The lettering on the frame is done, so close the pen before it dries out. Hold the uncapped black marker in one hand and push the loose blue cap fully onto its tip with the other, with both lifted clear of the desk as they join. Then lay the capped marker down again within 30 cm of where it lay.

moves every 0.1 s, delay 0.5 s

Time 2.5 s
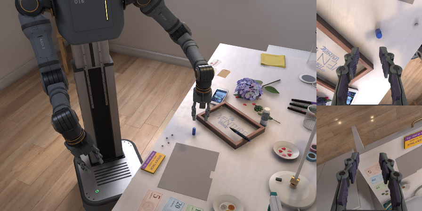C537 R443705435524596513566474571040e399662502 L542724519500600500401500514040e521660598

hold
hold
hold
R498499501
L499499502
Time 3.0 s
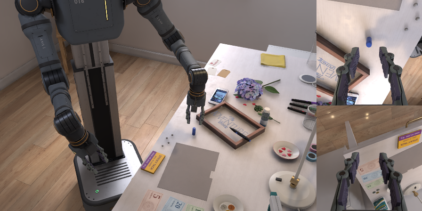C537 R446705435527595514561472574040e399662501 L539725517500600500402500519040e516664595

R498499501
R498499501
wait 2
L499505501499501500500
L499512500499502500500
L499518500500503501500
L499520500500504500500
L499520499500504500500
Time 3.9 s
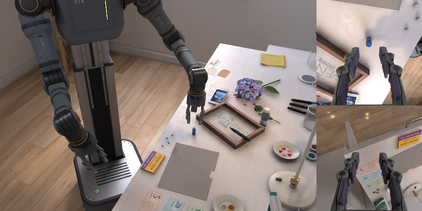C537 R445705435527595514561472574040e399662502 L539725517500600500402500518040e516664596

L499519500
L499514500500502500500
hold
hold
hold
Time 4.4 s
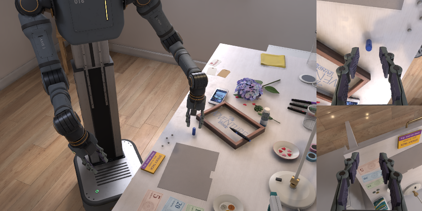C537 R445705435527595514561472574040e399662502 L539731517500600500403500522040e513666594

hold
L499499501500500500460
hold
hold
hold
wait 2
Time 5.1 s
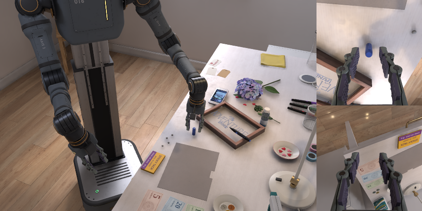C537 R445705435527595514561472574040e399662502 L539735517499600500403500524040e511667593

hold
hold
R500499501500499499500 L499497500
R505499502500496497500 L499490500
R510498504500492494500 L499481500
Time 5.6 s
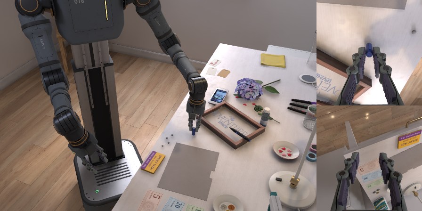C537 R445705435527595514561472574040e399662502 L539735517499600500403499524014e511667593

R518497506500488490500 L496469496499501501500
R523497508500484487500 L492462490498502502500
R527497509500482485500 L486461480498504504500
R528497509499481484500 L479466471497505506500
R527497509498481483500 L474473464496506508500
R527496509498481483500 L471478460495507509500
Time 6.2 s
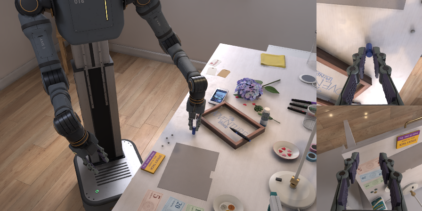C537 R447705436530594516557469577040e399662501 L539732517499600500403500524014e513666594

R526496509497482483500 L470480458495507509500
R526495509497482482500 L470481458495507509500
R525496510496483482500 L470481458494507509500
R524496510495483481500 L470481458494507508500
R523495509495484481500 L470481458493507508500
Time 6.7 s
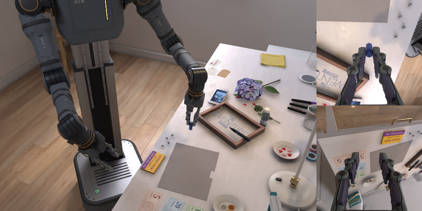C537 R458704439543587524529461588040e401660500 L532719507493600496405494530014e512668586

R522495510495485481500 L470481458493507508500
R522495509494485481500 L469481458493507508500
R521495510493486480500 L470481458493507508500
R521495510493486480500 L470481458493507508500
R520495510493487480500 L470481458493507508500
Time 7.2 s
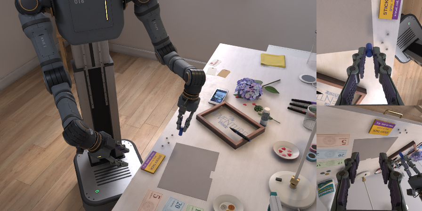C537 R469703442556576533497463593040e403658498 L521712490480597490409485540014e505671570

R519495510492487479500 L470481458492506508500
R518495510492488480500 L471481460492506508500
R515495509492490482500 L474484465493505507500
R512495508494492485500 L480487473494504505500
R507496506496495490500 L487491483
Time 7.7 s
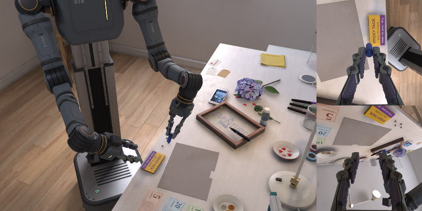C537 R478702446567563540469475592040e405657496 L509705473468593484416479550014e498670555

hold
hold
hold
hold
L499499501
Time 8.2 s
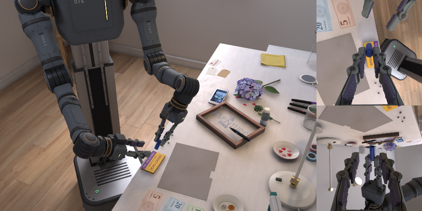C537 R485700449575549545452494587040e406655495 L499699459458588479422477558014e494667545

R500500502
R505502505499500499500
R512505509
R517508513499499499500
R519509514499499499500
R516508512
